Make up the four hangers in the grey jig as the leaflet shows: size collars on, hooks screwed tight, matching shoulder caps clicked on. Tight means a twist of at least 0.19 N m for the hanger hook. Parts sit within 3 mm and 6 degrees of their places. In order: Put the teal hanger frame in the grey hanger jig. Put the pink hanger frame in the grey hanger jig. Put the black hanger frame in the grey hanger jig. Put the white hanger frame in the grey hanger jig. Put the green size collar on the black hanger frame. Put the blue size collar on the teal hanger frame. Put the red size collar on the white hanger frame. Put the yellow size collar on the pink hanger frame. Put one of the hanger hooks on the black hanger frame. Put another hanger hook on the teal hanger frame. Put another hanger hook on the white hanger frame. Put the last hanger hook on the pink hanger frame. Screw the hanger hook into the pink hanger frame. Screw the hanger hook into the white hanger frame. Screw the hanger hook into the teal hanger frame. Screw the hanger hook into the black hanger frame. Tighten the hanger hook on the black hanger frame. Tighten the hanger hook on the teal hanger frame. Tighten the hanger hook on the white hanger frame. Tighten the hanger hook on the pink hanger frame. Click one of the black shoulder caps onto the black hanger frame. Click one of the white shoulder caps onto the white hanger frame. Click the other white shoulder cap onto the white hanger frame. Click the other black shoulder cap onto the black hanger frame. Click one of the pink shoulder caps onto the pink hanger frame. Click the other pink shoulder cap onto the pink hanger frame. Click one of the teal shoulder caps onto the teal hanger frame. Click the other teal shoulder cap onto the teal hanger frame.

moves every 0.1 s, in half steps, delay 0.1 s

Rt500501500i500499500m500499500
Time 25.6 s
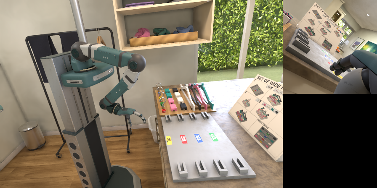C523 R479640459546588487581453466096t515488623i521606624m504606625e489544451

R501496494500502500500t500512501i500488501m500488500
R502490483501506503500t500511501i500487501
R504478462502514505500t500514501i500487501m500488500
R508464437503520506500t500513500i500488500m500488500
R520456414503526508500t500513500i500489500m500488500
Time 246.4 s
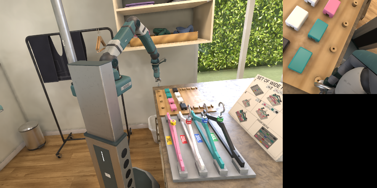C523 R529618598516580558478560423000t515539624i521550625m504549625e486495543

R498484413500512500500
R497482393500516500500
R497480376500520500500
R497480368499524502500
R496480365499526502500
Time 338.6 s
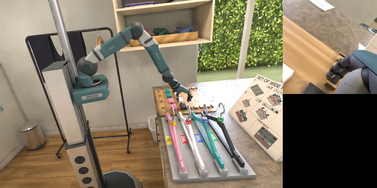C523 R564632509500598517600501498055t515512624i521582626m504582625e491505487

R503530499498498499500
R502538501
R500540500
R500538500
R500530500
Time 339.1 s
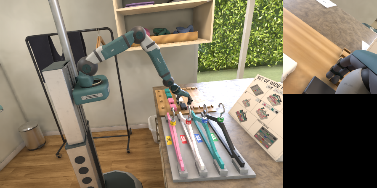C523 R564641509500599517600501499055t515512624i521582626m504582625e494511488

R500522500
R500512500
hold
R498504499500500500500m500501500
hold
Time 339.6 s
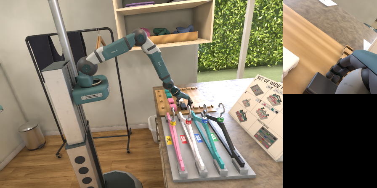C523 R564644509501599517600500499055t515512624i521582626m504582625e495515488

hold
Rt500505500i500496500m499496500
hold
Rt500505500i500495500
Rt500504500i500495500m500495500
Rt500504500i500494500m500496500
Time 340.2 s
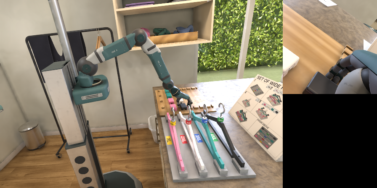C523 R564644509501599517600499499047t515516624i521579626m504578625e495515488

Ri500494500m500496500
Rt500504500i500494500m500496500
Rt500499500i500499500m500496500
Rm500495500
Rt500504499i500496499m501500500
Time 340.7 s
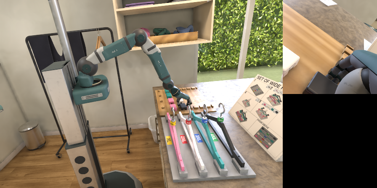C523 R564645509500599517600500499040t515518625i521573626m504573625e495515488

Rt500509499i500494499
R500500500m500501500
R500500500498498499500m500499499
R501500503493490501500t501507499i500494499m500498499
R501500503485478499500
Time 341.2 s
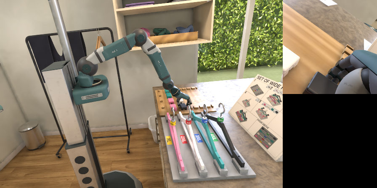C523 R564645509500599516600500500039t515519624i521572626m504573625e495515488

R500500504475466496500
R499500506469456495500
R496502507465452493500
R495502506465450489500
R495504506467450485500
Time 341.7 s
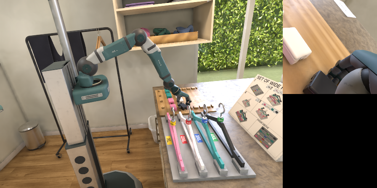C523 R564645509502600495595499530038t516519624i521572626m505573625e495515490

R495504506466452482500
R494506503468454479500
R492506503467454476500
R490506502467456472500
R490502502471462469500
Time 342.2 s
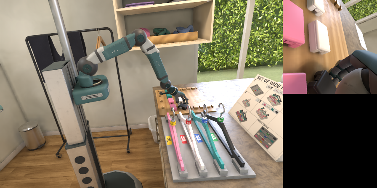C523 R564645509527592472574499567038t516519624i521572626m505573625e494516492

R493482501480474478500
R496458500489486487500
R500452500
R499464497
R501480498
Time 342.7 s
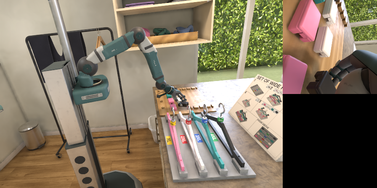C523 R563638510548580466558500581038t515519624i521572626m505572625e492512493

R501490498
hold
hold
hold
R500488500
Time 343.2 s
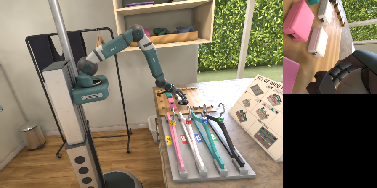C523 R563635509548581465559500581037t515519624i521571626m505572625e491509493

R501472498
R504446488500502500500
R505426473502506501500
R511414445501512503500
R516414418503518504500
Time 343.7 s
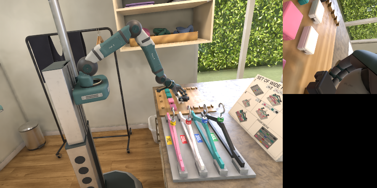C523 R564626507547581465560500580038t515519624i521572626m505572625e487501491

R522422398504524505500
R523432388504526505500
R526438381503528504500
R525440378503528504500
R524440377504528505500
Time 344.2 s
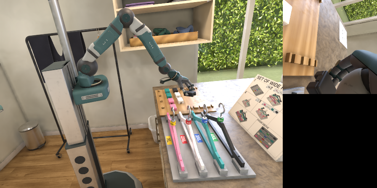C523 R568606482537583459575500566038t515519624i521572626m505572625e480488478

R523442379503526504500
R525444375504526502500
R526448373504526502500
R525456371505528503500t502507499m499499500
R523462370505526503500
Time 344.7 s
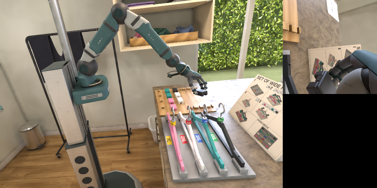C523 R575592452524586455588500547038t515519624i521572626m505572625e475483465

R524470368505526503500
R525476366504526502500
R526484364504526502500
R526490364504524502500
R524496368504524500500
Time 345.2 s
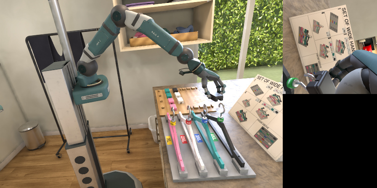C523 R581585418511589455597500525038t516519624i521572626m504572625e477488453

R523502370504524500500
R523514374504522500500
R521528382504518500500
R519550399502516501500
R515570420503512499500
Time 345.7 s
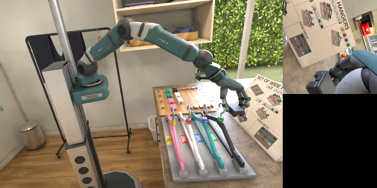C523 R587587386501591459600501505038t516519624i521572626m504572625e484504439

R509586448501508498500
R504596475t500507499
R502602492498500499500
R501600498
R500594500
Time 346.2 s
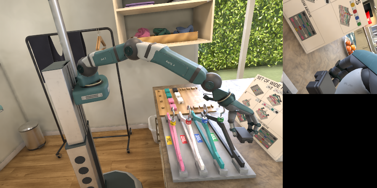C523 R589609374498592460600501499038t516519624i521572626m504572625e490525431

R500584500
R499562502
R501538503
R501518503
hold
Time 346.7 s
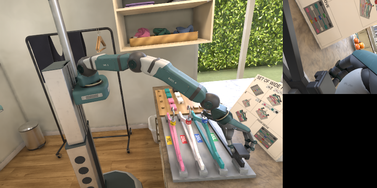C523 R589627374498592460600501499038t516519624i521572626m504572625e491539430

hold
R500500500
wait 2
R500504500
R499508502
R499512502
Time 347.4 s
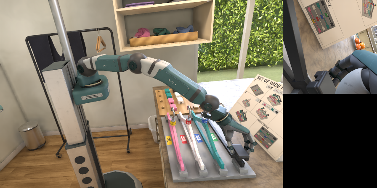C523 R589629374498592460600501499038t516519624i521572626m504572625e492540430

R500512500t499507499
R500514500
R500512500
R500512500
R500512500
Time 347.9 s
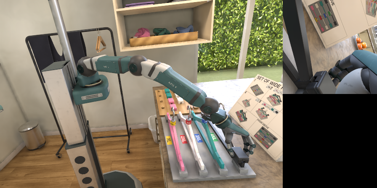C523 R589632374498592460600501499038t514519624i521572626m504573625e492543430

hold
hold
hold
hold
Rt503513498i500490498m501497500
Rt503521496i499485496m501494499
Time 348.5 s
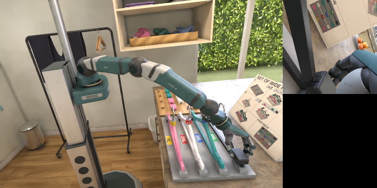C523 R589633374499592460600501499038t514519624i521572626m504573625e492544430

R499504502t504524494i499483495m501493498
R499510502t503525494i499482495m500493498
R499514502m500493498
R499516502
R497518501t504525494
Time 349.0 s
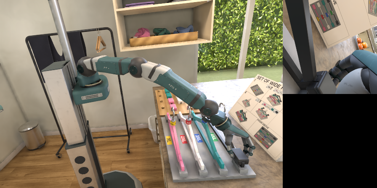C523 R589634374499591460600501499036t514520624i521571625m504571625e492545430

R497518501
R497518501
hold
R497510501
R499502502
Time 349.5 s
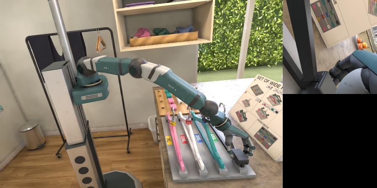C523 R589634374499591459600500499036t514520624i521571625m504571625e492545430

R499496502
R497492501
R497490501
hold
hold
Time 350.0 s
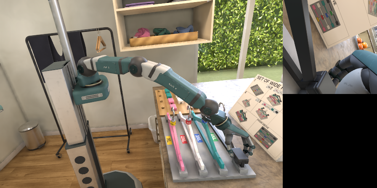C523 R589633374499592460600501499036t515520624i521571625m504571625e492543430

hold
R498502499t502513497i500491498m500497499
R497506501t501500500i500499500m500499500
Rt500498500i500502500m500502500
R498500499t500496500i500504500m500504500
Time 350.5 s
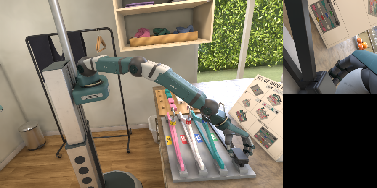C523 R589634374499592460600501499039t515518625i521572626m504572625e492544430

R499486497t500491500i500511500m500510500
R498472495t500492500i500511500m500510500
R499448493t500495500i500507500m500506500
R499424493t500499500i500501500
R501396494t500501500
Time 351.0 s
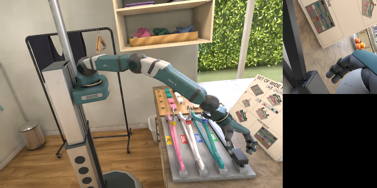C523 R589626373499591460600501499058t515510625i521583626m504582625e491539430

R498378499
R499366506
R496370521503500499500
R492386550507502499500
R487410581511504497500
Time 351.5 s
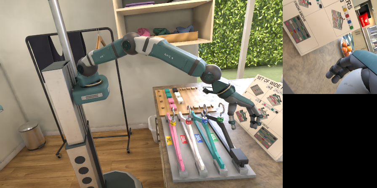C523 R588592378499592461600500498056t515511625i521582626m504582625e486512435

R484442609513504496500
R482470626516504495500
R482490633518504496500
R482500633518502496500
R481508635518502496500
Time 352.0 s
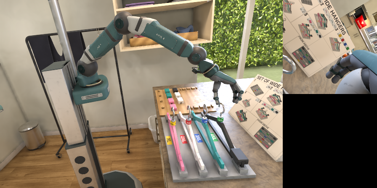C523 R584584405503596473600496495056t515511625i521582626m504582625e481495445

R481512632518502496500
R482518633518500496500
R482524633517500498500
R482532633519500499500
R483536631518498500500
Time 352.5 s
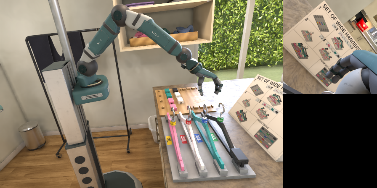C523 R579589439506599487600493494056t515511625i521582626m504582625e477486458

R482542629516498499500
R482546629516498499500
R483548627518498500500
R483546627518498500500
R483548627516496499500
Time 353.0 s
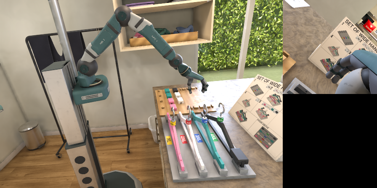C523 R574600472506600502600494494056t515511625i521582626m504582625e479487469

R481550628517496502500
R483548627517496502500
R483548627517496502500
R483548627516496504500
R482548626516496504500
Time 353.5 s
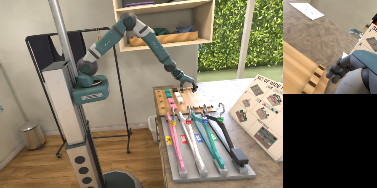C523 R569612504505599516600496497056t515511625i521582626m504582625e483493482

R481548623516498504500
R484550618516498504500
R485554598512498504500
R489558573510498503500
R494550542
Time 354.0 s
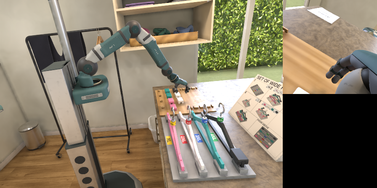C523 R565626532500596528600500499056t515511625i521582626m504582625e487503496

R497536519
R497518505
hold
R500500500
hold
R500502500
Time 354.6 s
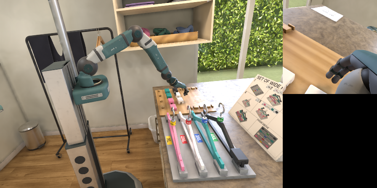C523 R564632536500595530600500499056t515511625i521582626m504582625e489510500

R501508498
R501516498
R501528498
R500538500
R498542499
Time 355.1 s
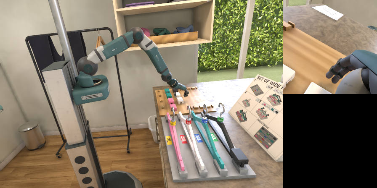C523 R564636536500596530600500499056t515511625i521582626m504582625e490512500

R500538500
R500530500
R500522500
R501510498
hold
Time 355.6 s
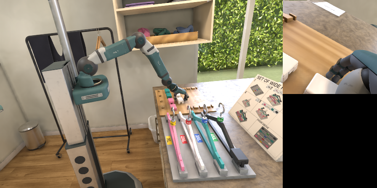C523 R565644536500595530600500499056t515511625i521582626m504582625e493519501

hold
R500500500
Rt500505500i500495500m500495501
hold
Ri500495500m500495500
Rt500504500i500494500m500494500
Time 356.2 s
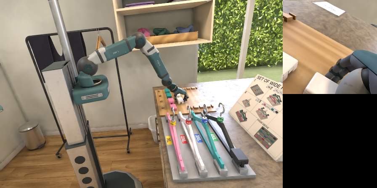C523 R565645536500596530600500499048t515515625i521578626m504578626e493520501

Rt500504500i500494500m500494500
Rt500504500i500494500m500495500
Rt500504500i500494500m500494500
Rt500501500i500498500m500499500
Rt500506499i500496499m500499499
Rt500508499m500499499
